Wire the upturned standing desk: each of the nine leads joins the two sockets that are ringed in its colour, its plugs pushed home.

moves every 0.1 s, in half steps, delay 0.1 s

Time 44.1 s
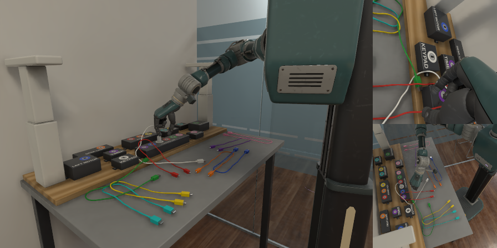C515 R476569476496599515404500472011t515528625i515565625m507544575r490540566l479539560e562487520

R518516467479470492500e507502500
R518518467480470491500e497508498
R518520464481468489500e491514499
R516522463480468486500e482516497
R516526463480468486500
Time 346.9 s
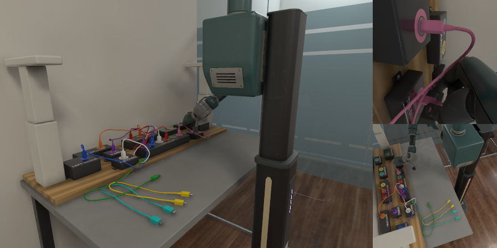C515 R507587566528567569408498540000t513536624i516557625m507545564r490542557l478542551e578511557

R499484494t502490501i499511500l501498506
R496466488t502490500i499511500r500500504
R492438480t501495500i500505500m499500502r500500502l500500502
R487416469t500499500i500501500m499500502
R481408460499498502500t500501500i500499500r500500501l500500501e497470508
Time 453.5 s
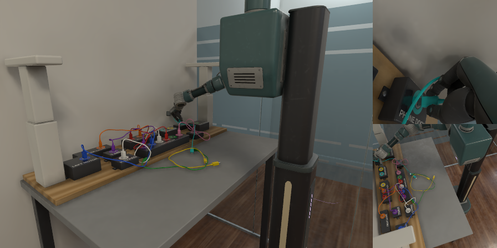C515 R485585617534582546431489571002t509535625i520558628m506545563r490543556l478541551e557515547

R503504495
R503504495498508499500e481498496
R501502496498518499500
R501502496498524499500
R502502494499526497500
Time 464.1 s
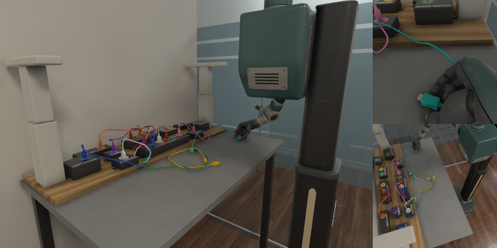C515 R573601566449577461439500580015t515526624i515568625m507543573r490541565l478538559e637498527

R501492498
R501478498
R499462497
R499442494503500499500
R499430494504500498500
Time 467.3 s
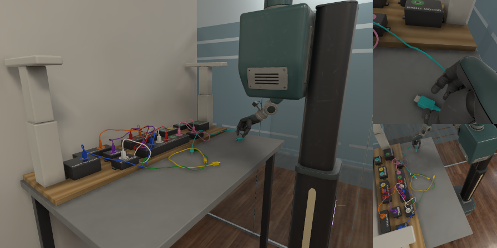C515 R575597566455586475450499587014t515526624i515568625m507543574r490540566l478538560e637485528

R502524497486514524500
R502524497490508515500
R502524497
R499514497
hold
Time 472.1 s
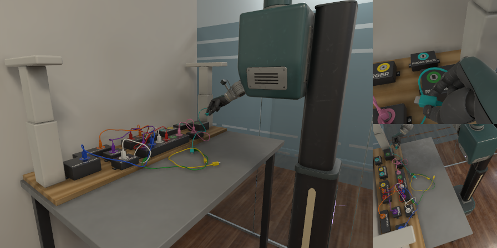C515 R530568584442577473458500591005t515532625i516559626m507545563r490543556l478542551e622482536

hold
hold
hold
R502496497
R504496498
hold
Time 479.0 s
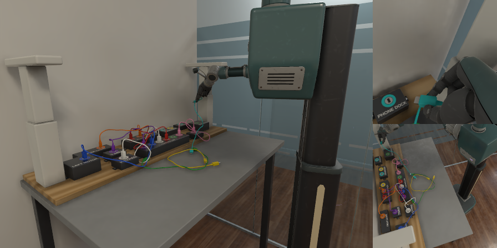C515 R513551606459591510501490599004t514532625i516559626m507545563r490543556l478542551e606506537

R499498497
hold
Ri502486495
hold
B498500507
B495500518
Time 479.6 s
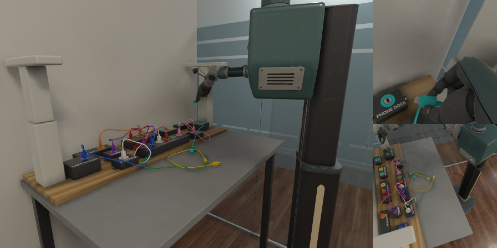C515 R513551606460591510501490599005t515532625i516559626m507545563r490543556l478542551e606506536

B492499532
B489498544
B486498555
B484498564
B482497571
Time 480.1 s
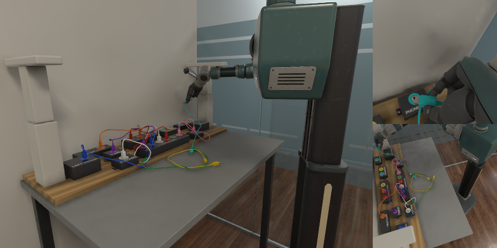C515 R494551597459591505489490599005t515532625i516559626m507545563r490543556l478542551e596506539

B481497576
B480497579
B481497580
B481496579
B481497576
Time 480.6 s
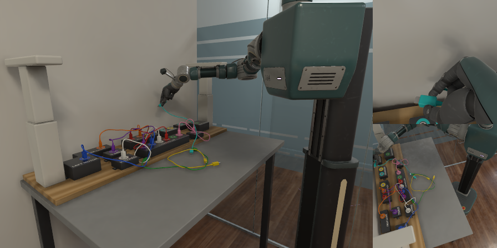C515 R459551568459591493462490592005t515532625i516559626m507545563r490543556l478542551e572506540

B482497571
B484498563
B487498554
B490499543
B493499532
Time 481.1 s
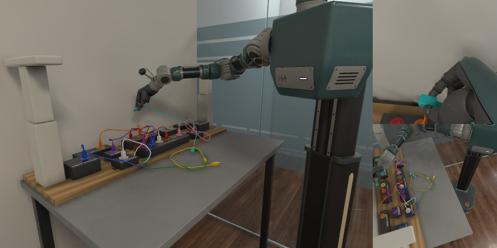C515 R434551534462591483441490580005t515532625i516559626m507545563r490543556l478542551e551506535

B495499519
hold
hold
hold
hold
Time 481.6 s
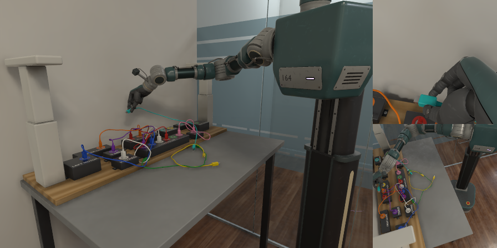C515 R429551525463591481436490576005t515532625i516559626m507545563r490543556l478542551e545506533

hold
hold
R529506535513500492500
R553514571527500482500
R564518591532502478500
R559516590530502477500t500516495i502485495
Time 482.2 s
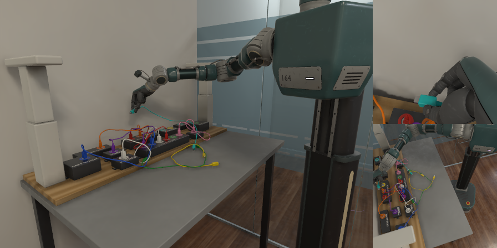C515 R432552530467593487435488575005t515532625i516559626m507545563r490543556l478542551e549508534

R556518590532502476500t500514496e522514500
R553518588532500476500i502486495e520514499
R556518588530500475500t501517495i503483494e517520497
R556518588530500475500t501519494i503481493e516512499
R556520588530502475500t502522493i504479492e512504501
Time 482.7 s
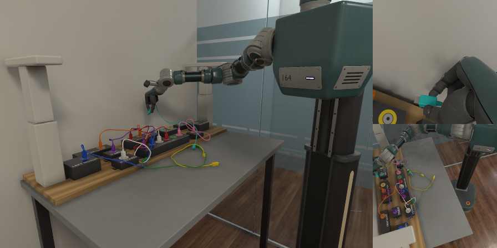C515 R449557557489598516432481571004t514532625i516559626m507545563r490543556l478542551e556512534

R555520589528502473500t502524491i504476490e508508498
R553520588528500473500t503526490i504474488e504508498
R553518588528500473500t505526490i502473488e500500500
R556520588527500472500t507526490e498506499
R556520588527500472500e494506498
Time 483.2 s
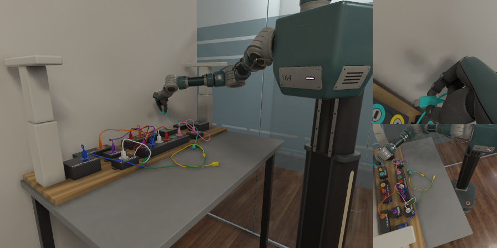C515 R464563582512591541428480566003t511533624i517558626m507545563r490543556l478542551e559514534

R554522587527500472500
R553520588527500472500
R551520584524500473500
R545520575523500474500
R536532554516500480500
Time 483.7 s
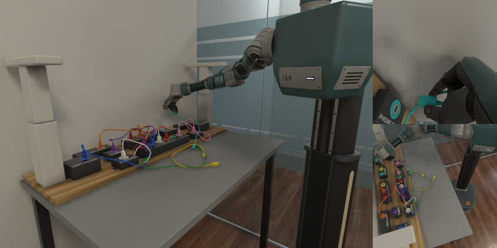C515 R478569607533573559423484562004t514533625i516558626m507545563r490543556l478542551e557513533

R523546533511500488500
R511546512e468518487
R503536499t504520493i503480492
R502518494t504522492i504478491
R503506495500500500500t504515495i503485494
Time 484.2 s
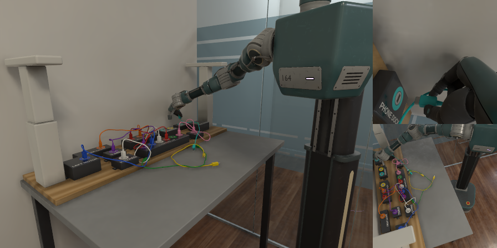C515 R483578616540564565422487561004t514533625i516558626m507545563r490543556l478542551e550515532

Rt503514496i503486495
Rt502514496i502486495
hold
hold
R502496494
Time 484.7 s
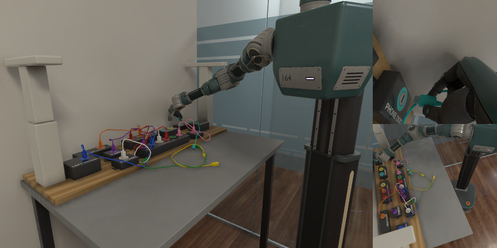C515 R483580616540564565422487561005t516532625i516559626m507545563r490543556l478542551e550516531

hold
R503496495
hold
hold
R501510491502500494500
R502522487502498490500
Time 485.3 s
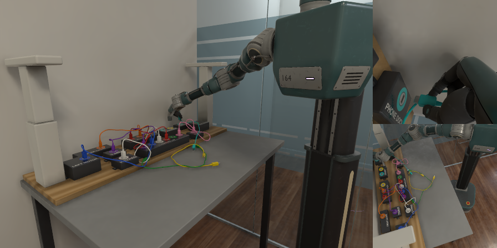C515 R483580616540564565422487561005t516532625i516559626m507545563r490543556l478542551e550516531

R501522488
R502516494
R504508498500496500500
R506504502500494500500
R507502505500502500500
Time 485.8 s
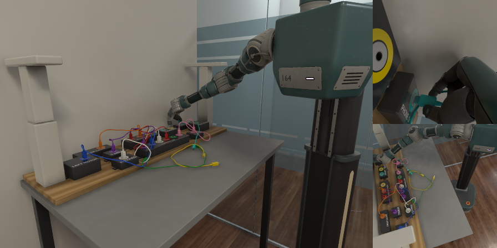C515 R483585614542562567420490560005t516532625i516559626m507545563r490543556l478542551e547519529

R507502505500512500500
R503502502500504500500
R504502501500490500500
R506502499500496500500t503517495i502484494
R505502496500510500500t504519494i503481493
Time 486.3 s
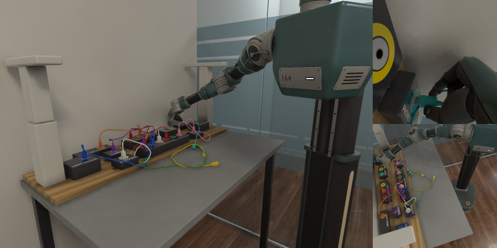C515 R483586616542561567420490559004t514532625i516559626m507545563r490543556l478542551e546520529

R503504492500508500500t504522493i504479492
R504504491500498500500t504524491i504477490
R509504494t505525490i503474488
Rt506525490i501472487
Ri503472488
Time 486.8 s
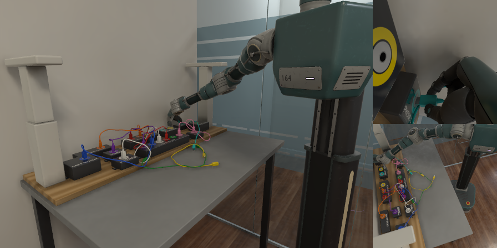C515 R483586615543561566421490561003t513534624i518560626m507545563r490543556l478542551e545521528

Ri505473488
hold
R507502497499508502500t507526490i505472487
R507504497499514502500i505471487
R509504497500502500500
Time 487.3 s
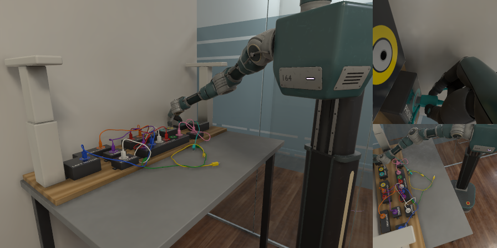C515 R483586616544561565422490562003t513534624i516559626m507545563r490543556l478542551e545522528

R513504499500488500500
R513504499500494500500
R508506496498510499500
R505508493498510499500
R506508495498500499500
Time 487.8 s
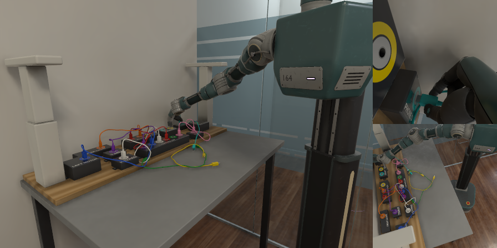C515 R484586616545561565423490563003t514534625i515559626m507545563r490543556l478542551e544522527

R509506497500496500500
hold
hold
hold
R511508498498498499500t507531487i507467484
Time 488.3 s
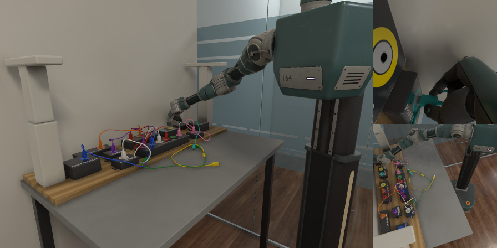C515 R483586615545561565423490563003t514534625i516559626m507545563r490543556l478542551e544522527

R514512497t508536482i508462479
R516514499500494500500t508537482i509461478
R517516497499492502500
R514516497497502501500
R511518498497514501500
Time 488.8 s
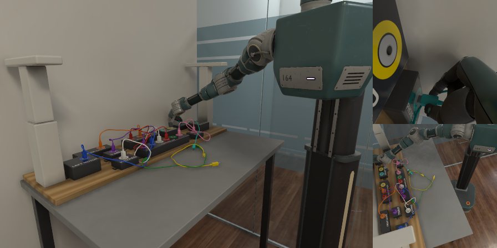C515 R484587615542561567421489560002t514535624i515560626m507545563r490543556l478542551e547521528

R512518496498510499500
R513518495498500499500
R514516497498496499500
R512516501
hold
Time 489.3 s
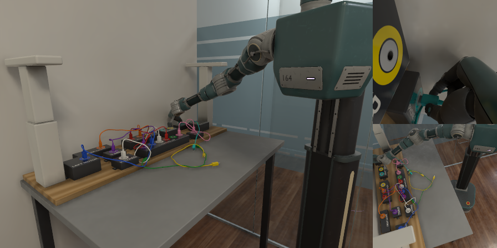C515 R484587615544561566422489562002t513535624i515560626m507545563r490543556l478542551e545522527

hold
hold
R514516497498494499500t510536482i509459477
R517518497498490499500t510536481e514494507
R516520499497500501500
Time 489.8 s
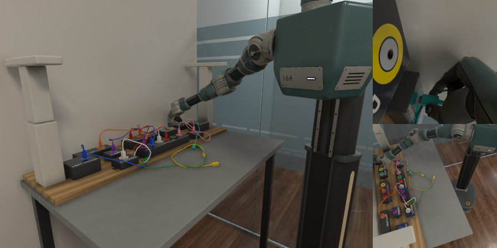C515 R483587616543561566422489561002t513535624i515560626m507545563r490543556l478542551e545522527

R513520499496514499500
R512520496496510499500t507536481i509458476
R513518495498498499500
R513516495
R513514495
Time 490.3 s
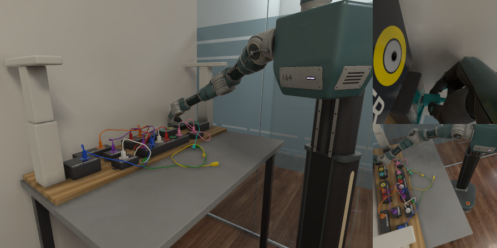C515 R483588615543561566421489561000t509539622i515563627m507545563r490543556l478542551e544522527

R516514499t511532483i510455475
R519514501
R518514498
R513514495
R513514495
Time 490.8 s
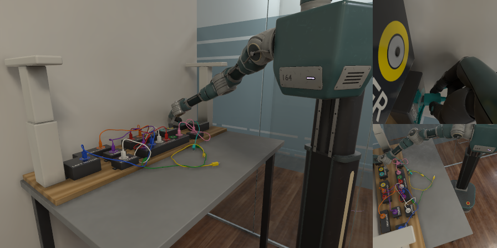C515 R484588615542561567421489560000t509540622i515564627m507545563r490543556l478542551e545522527

R515514496
R516514499
hold
hold
R517514497t512530485
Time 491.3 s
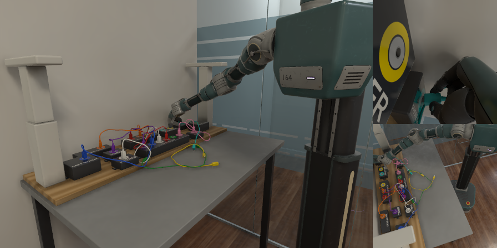C515 R484588615542561567421489560000t509541622i515564627m507545563r490543556l478542551e545522527

R519512494
R522512493
R522512493
hold
hold
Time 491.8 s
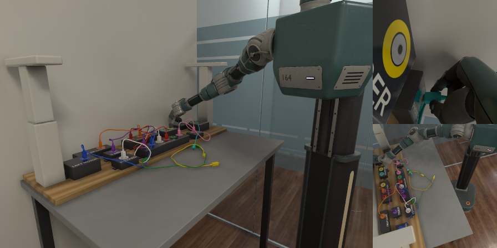C515 R484588615542561567421489560000t510543621i514567627m507545563r490543556l478542551e546521528

Rt511526486
hold
Rt508520491i507462484
R515508496t503507498i502486497
R509506497t500499500i500501500
R507502497i500501500
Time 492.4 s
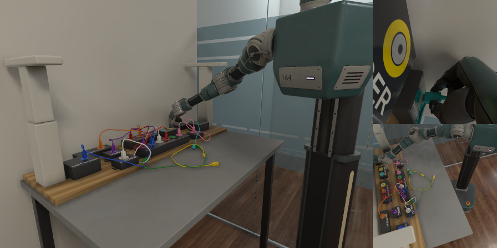C515 R484588615542561567421489560000t509542622i515567627m507545563r490543556l478542551e547521528

R501496498t501499500i500501500
R499490497t501498500i500501499
R501492496t501493501i499503499m500500502r500499501l500499501
Rt503485502i500504498m500499506r500499502l501497503
Rt504487502i501501499r500498506l500499504
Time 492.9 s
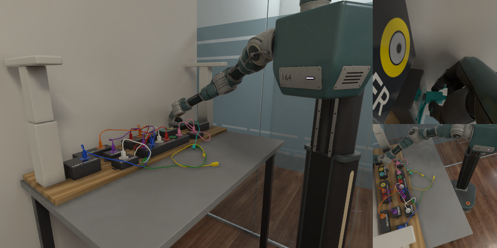C515 R485588615543561566421490561004t510538622i514571627m507545563r490543556l478541551e546521528

Ri501498499m499500506r500499504l501499503
Rt502497501i500496500m499500506r500497504l501500505
R502496497498500499500i500497500r500498504
R499492502495500497500t501500500l500500503
R498488506492498494500t501500500l500500502
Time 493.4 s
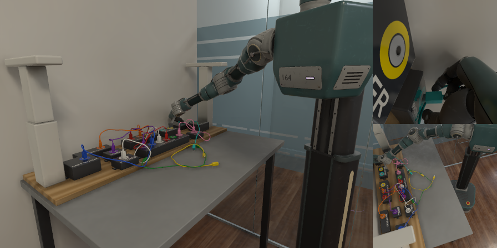C515 R484588615543562566421490561017t514525624i515571626m506543573r490539563l479539557e546521528

R496484509489498492500m500500501r500501501
R497484508489498492500r500501501
R498490503i500499500r500501501
hold
hold
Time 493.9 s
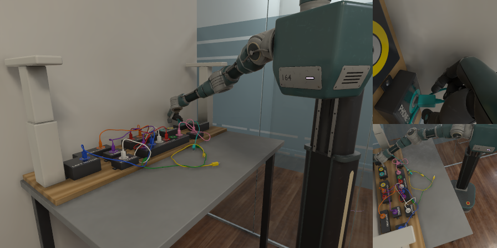C515 R482586617546564562420500560016t515525624i515570626m506543574r490540565l478539559e541519527

R506496495500500500500
hold
R503494495
Rt500503500i500496500
R503496495t500505500i500494500
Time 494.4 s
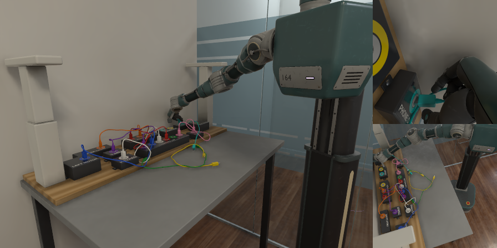C515 R483586617546564561420500560016t515525624i515569626m506543574r490540566l478539559e541519527

Rt500505500i500493500
Rt500505500i500493500
Rt500504500i501493500
Rt500502500i501493500
Rt501506498i501492497
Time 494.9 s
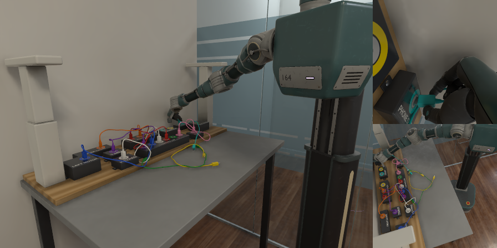C515 R482586617546564562420500560006t515531625i515561626m506543574r490540566l478539559e541519527

Rt501513495i502486494m500500497r500500497l501500497
Rt502520493i503482492
Ri503483493m500500497r500500497
Rm500500497r500500497l501500498
Rm500500497l501500498
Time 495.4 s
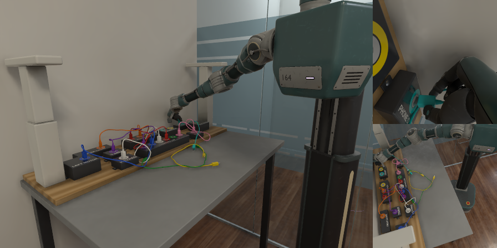C515 R482586617546564561420500560004t515532624i516558625m506544571r490540563l479539557e541519527

Rm500500497r500500497l500500498
Rt503523492i504480492m500500497l500500498
R506496495t504530488i505473487m500500497r500501497l500500498
R510498492t504530487i504472486m500500497l500501498
R512500489i503470485m500500497
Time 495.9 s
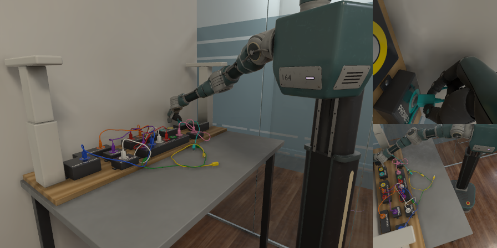C515 R483586617546564562420500560003t515533624i518559626m506544566r490540558l479539553e541519527

R514500490r500501499l500501499
Rm500501498l500501499
R511500495r499501499
hold
hold
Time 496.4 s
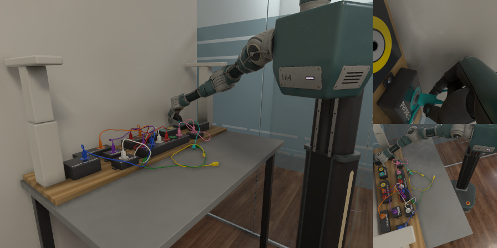C515 R483586616546564562420499560003t516534624i516559626m506545563r490542557l478541551e544518529

R511504495498498499500t504532485i507466482r500502499l500501499
R513506495498494499500t504535483i508464480
R516508494t504535482i508463479
R515512496
hold
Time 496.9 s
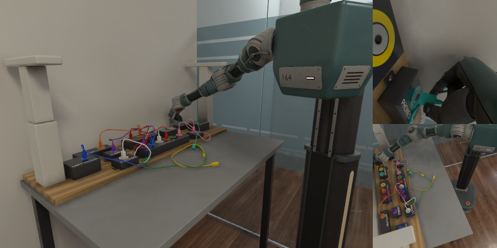C515 R484586616544564563418499557003t516535624i516560626m506545563r490543556l478542551e545517529

Rt504534483
hold
hold
R513512495498498499500t505535481i509460476
R515514493498494499500
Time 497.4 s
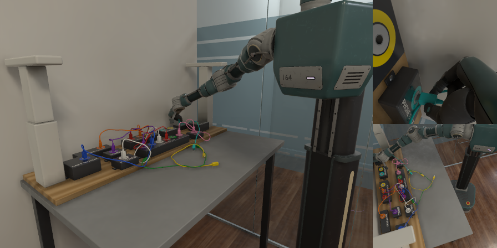C515 R484586616544564563418499557002t516535623i515560626m506545563r490543556l478542551e545518529

R517516497498504499500
R517516500498514499500
R514516497498506499500t504533483i509458475
R513516492498492499500
R516514494497498501500t507532483i510457474
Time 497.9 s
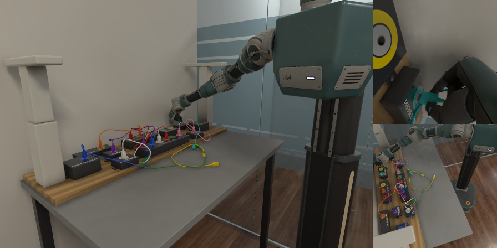C515 R484587616544564563418499558001t513537622i515562626m506545563r490543556l478542551e544519529

R518514498497510501500
R514514497497508498500
R513514495498500496500
hold
Rt507531484
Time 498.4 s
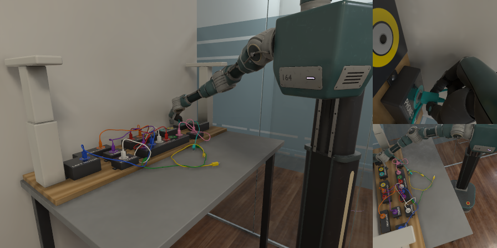C515 R484587616544564563419499558001t514538622i515563626m506545563r490543556l478542551e545519529

R513514495
hold
Rt505524490i507464483
R511510495t502508497i502487496
R508506496t500499500i500501500
R507500497497500501500i500501500
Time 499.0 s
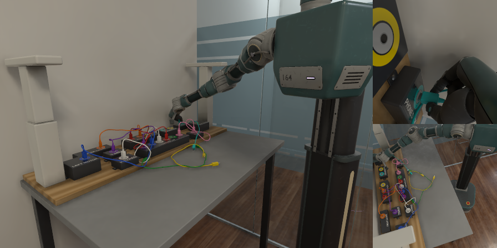C515 R484587616544564563419499558002t513537622i515564626m506545563r490543556l478542551e545519529

R504494498496500502500t501498500i500501500
R503480499490502508500t501498500i500501500
R502470501480504515500t501494500i500504499m500500502r500499501l500499501
R503466502475504519500t501494501i500503499r500500503l501497503e507466515
R504472501475502519500t501494501i500501499m500499507r500499505l500499504
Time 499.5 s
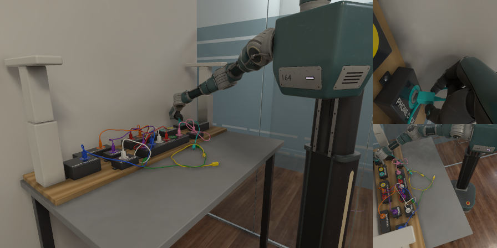C515 R484585617542571557419500559007t514533622i515567626m506545563r490543556l478542551e547515531

R502480497484502513500t501497501i500498500m500500506r500496505l501498504
R503492495r500498505l501499505
Rt500499501m500501503r500499505
Rm500500502l500501503
Rm500500502l500500502
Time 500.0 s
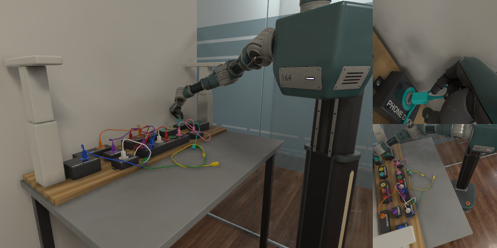C515 R484582617535581547420500560013t515527624i515567625m506545571r490540565l479539558e548511532

Rm500500502r500500501
hold
R505496493m500500501
Rm500499501
hold
Rm500499501
hold
Rt500505500i500495500
R501494498
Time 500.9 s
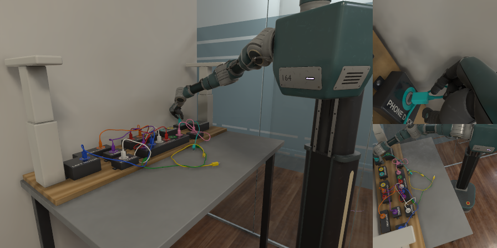C515 R484582617535581547420500560012t515527624i515566625m507543574r490540566l478539560e549511533

R500494500t500505500i500495500
Rt500505500i500494500
Rt500504500i501495500
Rt500505500i501494500
R505496493t500505500i501494500
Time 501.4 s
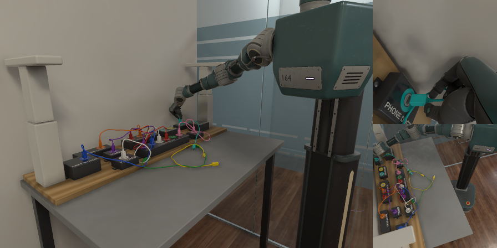C515 R483582618535581547420500560000t515535625i516558626m507543574r490540566l478539560e547511532

R507498490t500505500i500494500
R510502490t500501499i500497499
R510506490t501509498i502490497m500500499r500500499l500500499
R510506490t502515496i503485495m500500497r500500497l501500497
Rt503519494i503483493
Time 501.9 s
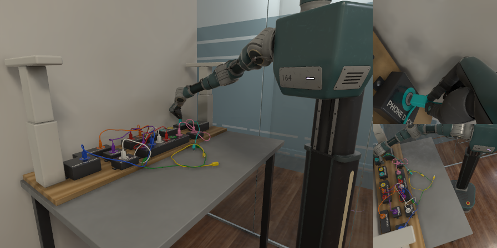C515 R484582616535581548420499560000t514537625i517552626m506543574r490540566l478539559e549511533

Rt503515495i502487495m500500497r500500497l501501497
Rt502512497i500490497m500500497r500500497
Rt501513497i499489496m500500497r500500497l500501498
Rt502514496i500486495m500500497r500501498l500501498
Rt502512496i500487495r500501498
